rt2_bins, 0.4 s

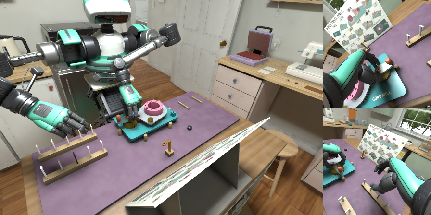R 523 -329 178, -1 46 -89, 88 43 21, 37, tips 15 21 124, 24 73 126, 6 72 125, -10 40 66, -21 39 59. L 467 -121 98, 2 -3 -100, -100 0 -2, 27, tips 15 -26 124, 23 -68 125, 7 -67 125, -10 -43 56, -22 -42 51. Base. Camera 1005 -380 558, -64 52 -57, 61 79 4

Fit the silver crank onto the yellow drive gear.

0 128 128 128 128 128 128 158 128 128 128 128 128 128 128 128 128 128 128 128 128 128 128 127 128 128 127 129 132 188 126 145 133 129 119 130 129 120 130 128 128 128 128 128 128 128 128 128
